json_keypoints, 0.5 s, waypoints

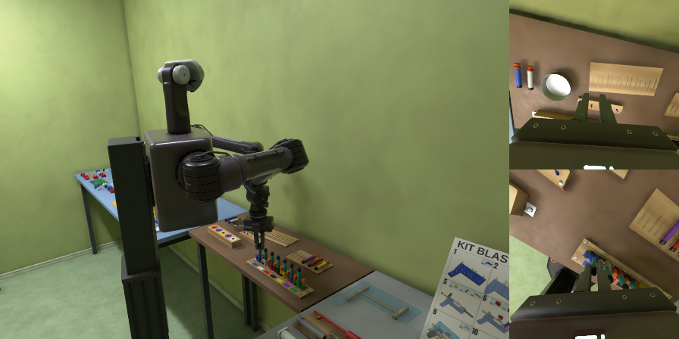R 337 126 83, 0 0 -100, 82 -57 0, 10. L 439 406 122, 0 0 -100, 39 -92 0, 19. Base. Camera -94 -1100 741, 32 91 -26, 94 -34 -5
{"right": {"points": [336.5, 125.8, 202.7, 324.2, 134.5, 82.7, 348.9, 117.5, 82.7]}, "left": {"points": [439.0, 406.5, 241.7, 446.0, 388.6, 121.7, 431.0, 424.3, 121.7]}, "base": [0.0, 0.0, 0.000]}

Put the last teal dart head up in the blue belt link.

{"right": {"points": [336.7, 126.6, 192.7, 319.2, 138.6, 72.7, 354.0, 114.5, 72.7]}, "left": {"points": [439.0, 406.6, 241.8, 446.0, 388.6, 121.8, 431.0, 424.3, 121.8]}}
